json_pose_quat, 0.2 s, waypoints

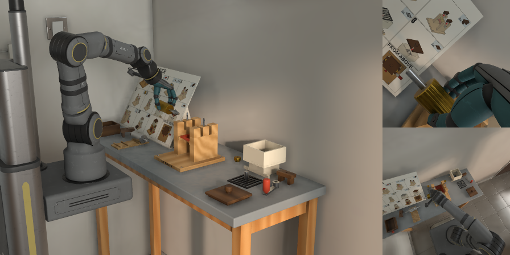R 403 78 185, -1 2 -100, 100 4 -1, 30, tips 13 18 104, 17 60 105, 3 61 105. Base. Camera -492 -1412 610, 54 79 -28, 83 -56 -1
{"arm": {"position": [0.403, 0.078, 0.185], "rotation": [0.009, -0.693, -0.721, -0.004], "gripper": 0.030, "thumb": [0.013, 0.018, 0.104], "index": [0.017, 0.060, 0.105], "middle": [0.003, 0.061, 0.105]}, "base": [0.000, 0.000, 0.000]}

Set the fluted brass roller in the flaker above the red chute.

{"arm": {"position": [0.424, 0.036, 0.186], "rotation": [0.006, -0.694, -0.720, -0.004], "gripper": 0.015, "thumb": [0.015, 0.043, 0.096], "index": [0.017, 0.043, 0.100], "middle": [0.003, 0.052, 0.102]}}
